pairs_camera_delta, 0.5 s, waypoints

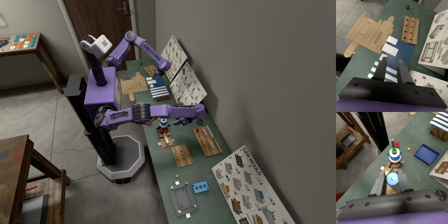R 56 62 1153, -56 32 76, 39 -71 59, 33. L -96 -325 1500, -35 15 93, 83 -41 38, 30. Base. Camera 1171, 4 -63 -78

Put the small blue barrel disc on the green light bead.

R: position x=-75 y=-61 z=-2 rotation rx=+1.2 ry=-26.1 rz=-31.8 grip=-10 | L: position x=+0 y=+0 z=+0 rotation rx=+0.0 ry=+0.0 rz=+0.0 | base forward=+0 left=+0 turn_left=+0.0
